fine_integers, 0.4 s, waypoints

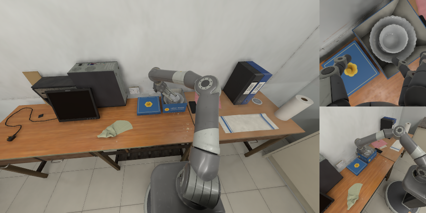R 785 56 932, 30 -23 -92, -63 -78 -1, 117, tips 0 -74 176, 30 125 157, 0 66 178, -30 124 157. Base. Head -5 48. Camera 19 149 1602, 67 -6 -74, -9 -100 0
78477,5646,93183,28001,-9925,5619,11738,0,-7437,17647,3034,12457,15665,0,6631,17796,-3034,12445,15672,0,0,0,-885,8378

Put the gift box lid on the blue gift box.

77369,15783,92183,27893,-8340,7394,8781,0,-6177,17584,3034,12444,15689,0,4692,17787,-3034,12495,15636,97,-1,0,-880,8377
